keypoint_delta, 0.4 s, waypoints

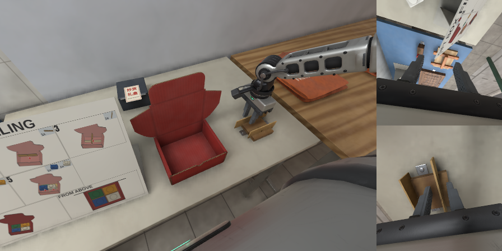R 232 484 419, 0 100 0, -42 0 91, 30. L -490 172 181, -30 94 -16, 47 0 -88, 60. Base. Head -26 52. Camera 529, 0 79 62, 100 0 0

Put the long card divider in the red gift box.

R500507500500499500500499500 L500500500 B500500500
